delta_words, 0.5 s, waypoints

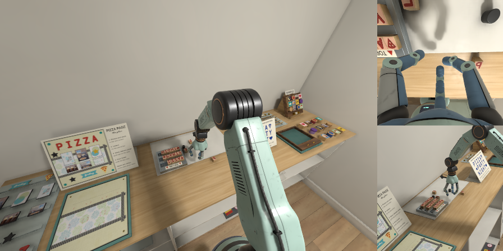R 65 669 530, -3 100 -1, 98 3 -17, 31, tips 0 -43 147, 12 7 147, -12 7 146. Base. Camera 736, 0 62 79, 100 0 0

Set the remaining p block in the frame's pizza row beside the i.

R right 101 down 10 near 9 tipnear 1 cw 52 tipright 1 close 1i500500500m500500500
